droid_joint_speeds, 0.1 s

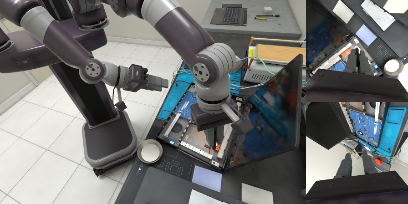R joints -44 43 50 47 112 35 166, 433 326 935, 14 86 -49, -60 -32 -73, 31. L joints 18 74 5 37 0 51 149, 657 378 891, 21 6 -98, -22 -97 -11, 11. Torso joints 736. Camera 811 177 1291, -66 19 -73, 38 92 -10

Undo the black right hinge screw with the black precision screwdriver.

[0.00, 0.00, 0.00, 0.00, 0.00, 0.00, 0.00, 0.67, -0.01, -0.04, 0.03, 0.04, -0.03, -0.05, -2.00, 1.00, 0.000]
